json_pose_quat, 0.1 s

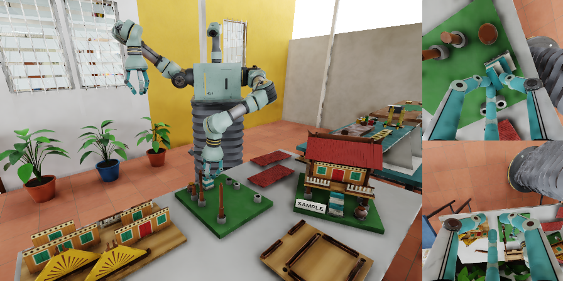R 375 -364 440, 0 0 -100, 0 100 0, 29, tips 0 -23 147, 20 11 147, -20 11 147. L 525 -56 83, -4 -10 -99, -79 -61 9, 14, tips 0 22 146, 10 -7 144, -6 -8 145. Base. Camera 1331 -58 530, -94 1 -33, 2 100 -2
{"right": {"position": [0.375, -0.364, 0.440], "rotation": [0.001, -0.001, -1.000, -0.001], "gripper": 0.029, "thumb": [0.000, -0.023, 0.147], "index": [0.020, 0.011, 0.147], "middle": [-0.020, 0.011, 0.147]}, "left": {"position": [0.525, -0.056, 0.083], "rotation": [0.053, 0.897, -0.439, 0.003], "gripper": 0.014, "thumb": [0.000, 0.022, 0.146], "index": [0.010, -0.007, 0.144], "middle": [-0.006, -0.008, 0.145]}, "base": [0.000, 0.000, 0.000]}

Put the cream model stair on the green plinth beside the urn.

{"right": {"rotation": [0.000, -0.001, -1.000, -0.001], "gripper": 0.030}, "left": {"position": [0.525, -0.048, 0.106], "gripper": 0.016, "thumb": [0.000, 0.024, 0.146], "index": [0.012, -0.008, 0.144], "middle": [-0.008, -0.009, 0.145]}}
